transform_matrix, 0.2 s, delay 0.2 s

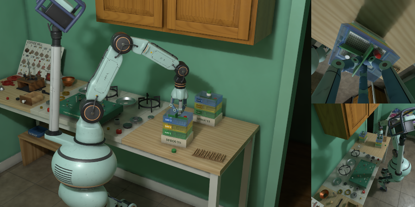R 312 -321 178, -5 0 -100, 12 -99 -1, 0, tips 0 -10 146, 5 4 145, -6 4 145. Base. Camera -1435 -1264 1116, 77 48 -41, 53 -85 0
matrix: 0.991 0.124 -0.047 0.312 0.124 -0.992 0.003 -0.321 -0.047 -0.009 -0.999 0.178; gripper: 0.000; thumb: 0.000 -0.010 0.146; index: 0.005 0.004 0.145; middle: -0.006 0.004 0.145
base: 0.000 0.000 0.000

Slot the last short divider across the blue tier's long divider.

matrix: 0.991 0.123 -0.049 0.312 0.124 -0.992 0.005 -0.322 -0.048 -0.011 -0.999 0.174; gripper: 0.009; thumb: 0.000 -0.015 0.146; index: 0.010 0.007 0.146; middle: -0.011 0.007 0.145
